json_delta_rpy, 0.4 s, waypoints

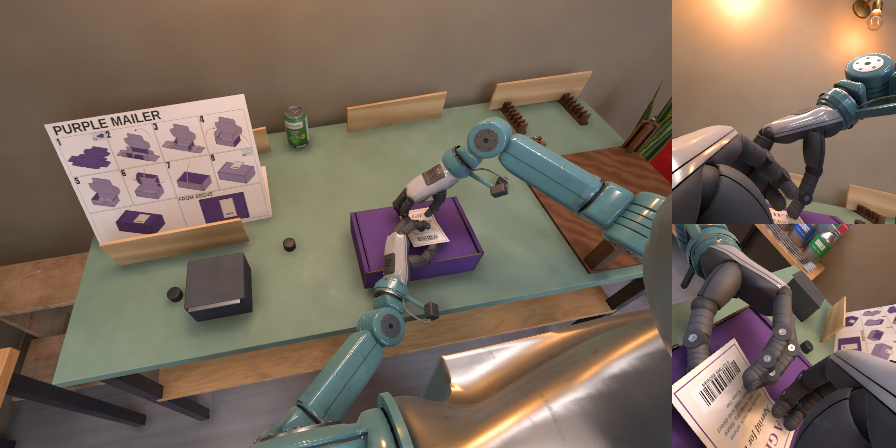R 511 -35 892, 6 0 -100, 3 100 0, 33, tips 16 23 124, 22 71 125, 4 71 126. L 441 -30 906, 44 -85 -31, -83 -25 -50, 27, tips 14 -24 124, 21 -66 125, 4 -66 125. Base. Camera 71 215 1517, 58 -9 -81, -19 -98 -4

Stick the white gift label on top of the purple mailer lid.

{"right": {"position": {"x": 0.1, "y": -1.3, "z": -4.8}, "grip": 0.34, "thumb": {"thumb_x": -1.0, "thumb_y": 0.9, "thumb_z": -0.1}, "index": {"index_x": -1.0, "index_y": 0.0, "index_z": 1.0}, "middle": {"middle_x": 0.0, "middle_y": 0.3, "middle_z": -0.7}}, "left": {"position": {"x": -4.5, "y": -1.1, "z": -0.1}, "rotation": {"roll": 0.0, "pitch": 0.2, "yaw": -0.2}, "grip": 0.27, "thumb": {"thumb_x": 2.9, "thumb_y": -1.7, "thumb_z": 1.0}, "index": {"index_x": 0.0, "index_y": -0.1, "index_z": 0.0}, "middle": {"middle_x": 0.0, "middle_y": -0.1, "middle_z": 0.0}}, "base": {"forward": 0.1, "left": -0.2, "turn_left": 0.0}}
